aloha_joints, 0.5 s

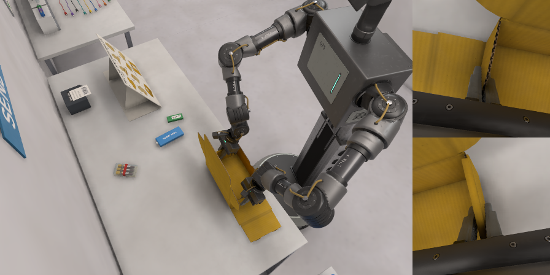R joints 77 -3 -121 84 -51 -34 -15, 524 10 44, 42 9 -91, 17 -99 -2, 14. L joints 70 35 -115 104 -49 -48 -20, 489 253 25, 40 6 -91, 16 -99 0, 2. Torso joints 900. Base. Camera 765 678 1289, -14 -53 -84, -97 25 0
[1.218, 0.607, -2.004, 1.820, -0.851, -0.830, -0.350, 0.02, 1.343, -0.051, -2.120, 1.460, -0.888, -0.592, -0.260, 0.13, 0.900, 0.000, 0.000, 0.000]

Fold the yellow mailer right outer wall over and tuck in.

[1.215, 0.599, -2.032, 1.808, -0.812, -0.848, -0.364, 0.00, 1.349, -0.064, -2.111, 1.449, -0.924, -0.579, -0.241, 0.00, 0.900, 0.000, 0.000, 0.000]
